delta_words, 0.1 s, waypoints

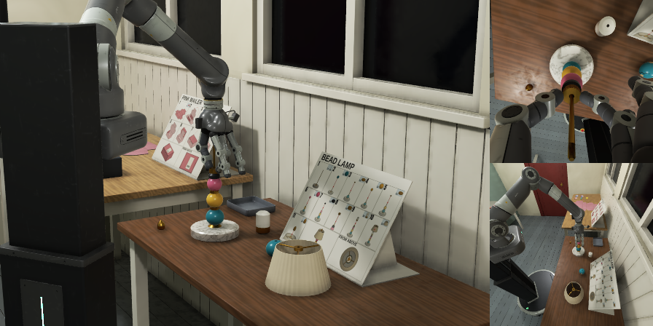R -96 523 2230, 0 100 0, 66 0 -75, 24, tips 0 -25 176, 30 95 176, 0 23 178, -30 99 175. Base. Camera 749, 0 23 97, 100 0 0

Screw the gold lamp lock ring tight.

R away 1 cw 27 close 14t500509497i500500500m500484495 B500500500
